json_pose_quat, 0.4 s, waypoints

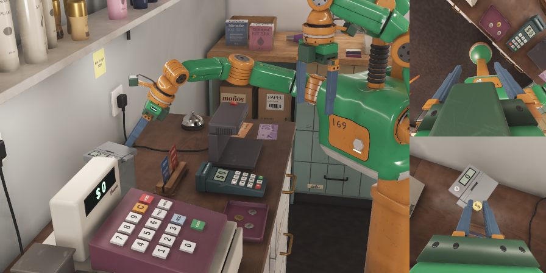R 545 -387 156, 48 -32 -82, -53 -85 2, 23. L 278 28 331, 0 0 -100, 0 -100 0, 80. Camera 1032 835 728, -47 -79 -40, -86 52 -2
{"right": {"position": [0.545, -0.387, 0.156], "rotation": [0.090, 0.917, -0.263, 0.286], "gripper": 0.023}, "left": {"position": [0.278, 0.028, 0.331], "rotation": [0.000, -1.000, -0.001, 0.001], "gripper": 0.080}}

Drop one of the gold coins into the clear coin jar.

{"right": {"position": [0.546, -0.383, 0.154], "rotation": [0.096, 0.913, -0.269, 0.290], "gripper": 0.020}}
